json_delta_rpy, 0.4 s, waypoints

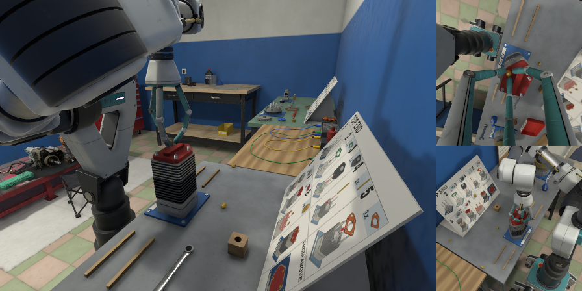R 270 14 192, 0 0 -100, 97 -22 0, 18, tips 0 -15 199, 13 7 199, -13 8 199. Camera 612 -451 392, -37 86 -36, 92 39 -2

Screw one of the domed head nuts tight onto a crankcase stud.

{"arm": {"position": {"x": -0.4, "y": 0.3, "z": -5.0}, "rotation": {"roll": -0.1, "pitch": -0.1, "yaw": 20.7}, "thumb": {"thumb_x": 0.0, "thumb_y": 0.8, "thumb_z": 0.2}, "index": {"index_x": -0.7, "index_y": -0.5, "index_z": -0.2}, "middle": {"middle_x": 0.6, "middle_y": -0.4, "middle_z": -0.5}}}
